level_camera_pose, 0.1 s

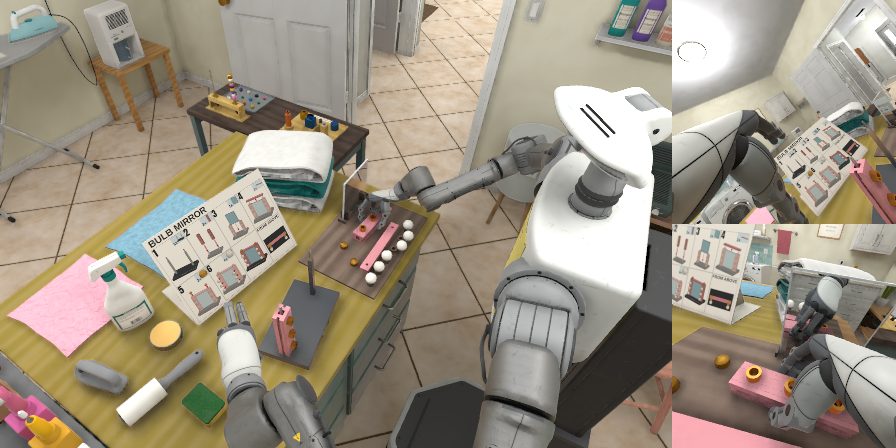R 113 1088 1043, -26 90 -35, -80 0 60, 45, tips 13 19 134, 26 81 135, 7 81 135, -11 43 72. L -191 788 439, -23 77 60, 28 64 -71, 104, tips 9 10 133, 26 -112 135, 6 -113 135, -11 -43 71. Base. Camera 1120, 0 72 69, 100 1 0
R528772511474590465420500560045t500500500i500500500m500500500r500500500 L452697360477577560528564429104t500500500i500500500m500500500r500500500 B500500500

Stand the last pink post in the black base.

R528773511475591466420500560038t501503500i500495500m500495500r500500501 L452697360477577560528564428104
